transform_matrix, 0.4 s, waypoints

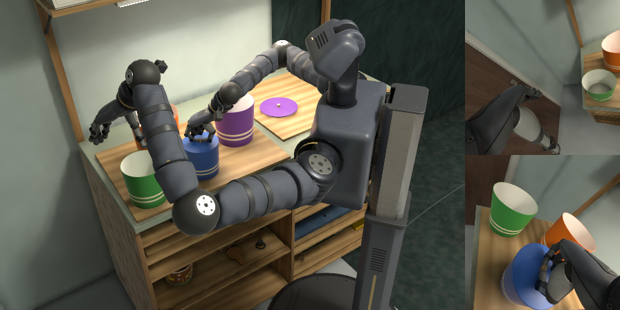R 521 -76 130, 5 2 -100, 98 20 5, 2, tips 17 34 104, 18 59 106, 6 45 63, -10 43 56, -22 42 51. L 514 321 406, 0 0 -100, -100 0 0, 96, tips 15 12 123, 21 -106 124, 4 -106 125, -13 -107 122, -28 -104 102. Base. Camera -138 1104 1056, 34 -73 -59, -92 -38 -6
right matrix: -0.201 0.978 0.050 0.521 0.980 0.200 0.016 -0.076 0.006 0.052 -0.999 0.130; gripper: 0.002; thumb: 0.017 0.034 0.104; index: 0.018 0.059 0.106; middle: 0.006 0.045 0.063; ring: -0.010 0.043 0.056; little: -0.022 0.042 0.051
left matrix: 0.000 -1.000 0.004 0.514 -1.000 0.000 -0.001 0.321 0.001 -0.004 -1.000 0.406; gripper: 0.096; thumb: 0.015 0.012 0.123; index: 0.021 -0.106 0.124; middle: 0.004 -0.106 0.125; ring: -0.013 -0.107 0.122; little: -0.028 -0.104 0.102
base: 0.000 0.000 0.000

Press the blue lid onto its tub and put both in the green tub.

right matrix: -0.198 0.980 0.026 0.522 0.980 0.198 0.003 -0.076 -0.002 0.026 -1.000 0.133; gripper: 0.000; thumb: 0.018 0.036 0.104; index: 0.020 0.051 0.105; little: -0.022 0.042 0.050
left matrix: 0.000 -1.000 0.000 0.519 -1.000 0.000 -0.001 0.321 0.001 0.000 -1.000 0.405
base: 0.000 0.000 0.001
